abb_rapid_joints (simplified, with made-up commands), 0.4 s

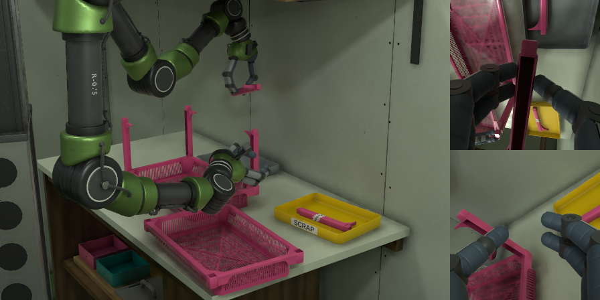R joints -32 -12 87 125 -46 1, 464 109 174, 78 59 -20, 38 -71 -60, 32, tips 0 -25 145, 12 24 146, -12 24 147. L joints 37 27 94 19 -99 165, 513 497 273, -18 -22 -96, 96 18 -22, 13, tips 0 15 146, 12 -15 147, -12 -15 146. Torso joints 732. Base. Camera 28 -1508 758, 20 93 -31, 98 -22 -2
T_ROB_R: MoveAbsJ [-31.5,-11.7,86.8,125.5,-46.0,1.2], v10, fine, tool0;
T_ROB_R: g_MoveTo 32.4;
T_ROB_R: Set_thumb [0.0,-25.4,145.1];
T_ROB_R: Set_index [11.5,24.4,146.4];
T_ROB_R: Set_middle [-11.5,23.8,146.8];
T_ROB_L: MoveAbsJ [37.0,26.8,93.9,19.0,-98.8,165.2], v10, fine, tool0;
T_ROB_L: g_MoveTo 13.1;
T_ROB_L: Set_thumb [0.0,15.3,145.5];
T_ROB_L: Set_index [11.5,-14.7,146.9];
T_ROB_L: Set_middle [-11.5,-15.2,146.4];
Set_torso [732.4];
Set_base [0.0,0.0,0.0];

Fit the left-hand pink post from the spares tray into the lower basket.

T_ROB_R: MoveAbsJ [-30.5,-11.7,83.5,122.4,-61.2,-14.6], v100, fine, tool0;
T_ROB_R: g_MoveTo 32.3;
T_ROB_R: Set_index [11.5,24.1,146.3];
T_ROB_R: Set_middle [-11.5,23.9,146.7];
T_ROB_L: g_MoveTo 0.1;
T_ROB_L: Set_thumb [0.0,4.9,142.0];
T_ROB_L: Set_index [11.5,-4.0,143.0];
T_ROB_L: Set_middle [-11.5,-7.3,143.9];
Set_base [-0.1,0.0,0.0];
